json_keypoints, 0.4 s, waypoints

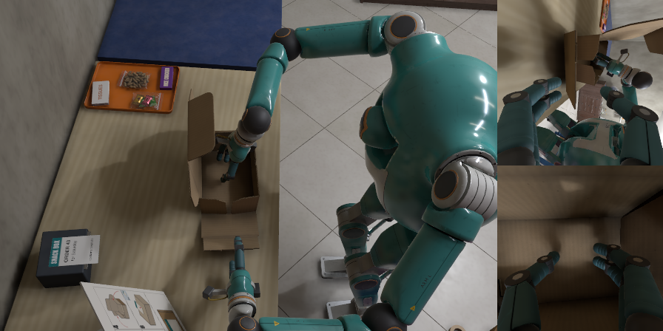R 530 -68 30, 34 -8 -94, 1 -100 9, 50, tips 0 -40 147, 12 27 147, -12 27 147. L 505 243 96, 1 -92 -38, -1 -38 92, 58, tips 0 39 145, 12 -35 146, -12 -36 147. Base. Camera 553 753 1171, -7 -58 -81, -100 6 4
{"right": {"points": [488.5, -58.2, 142.3, 529.4, -33.0, 26.8, 530.2, -103.0, 33.3], "thumb": [0.0, -40.2, 147.0], "index": [11.5, 27.4, 146.5], "middle": [-11.5, 27.0, 147.2]}, "left": {"points": [504.1, 353.7, 142.0, 504.9, 227.9, 132.4, 505.9, 257.7, 60.2], "thumb": [0.0, 39.3, 145.4], "index": [11.5, -35.5, 146.2], "middle": [-11.5, -36.2, 146.5]}, "base": [0.0, 0.0, 0.000]}

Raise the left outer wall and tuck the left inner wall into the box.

{"right": {"points": [485.2, -63.2, 123.5, 526.3, -49.5, 9.0, 527.4, -97.6, 13.9], "thumb": [0.0, -28.8, 145.4], "index": [11.5, 27.8, 146.6], "middle": [-11.5, 27.2, 147.2]}, "left": {"points": [507.7, 306.2, 126.9, 508.2, 182.3, 116.3, 508.6, 204.7, 55.1], "thumb": [0.0, 29.6, 144.4], "index": [11.5, -28.7, 145.8], "middle": [-11.5, -28.9, 146.0]}, "base": [-0.1, -0.1, 0.000]}
